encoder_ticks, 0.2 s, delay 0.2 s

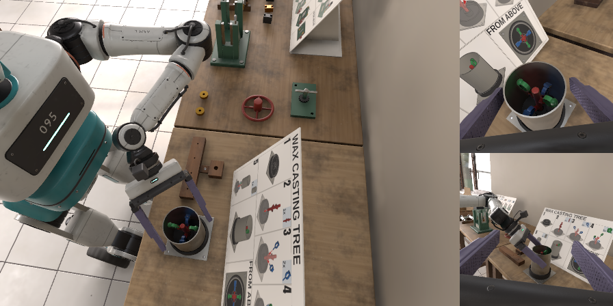R joints -10 30 80 137 -44 94 -17, 246 -292 295, 59 80 -7, 80 -59 -7, 128. L joints 89 21 -95 123 -141 67 74, 451 -88 93, 58 -48 -65, -64 -77 0, 116. Torso joints 249. Base. Camera 629 -199 794, -17 43 -88, 95 30 -4
1932,2391,2963,3602,1543,3121,1853,128,3057,2286,966,3450,442,2811,2895,116,249,0,0,2048

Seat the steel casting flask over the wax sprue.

1932,2391,2964,3602,1543,3121,1853,128,3087,2302,998,3490,489,2840,2893,116,249,0,0,2048
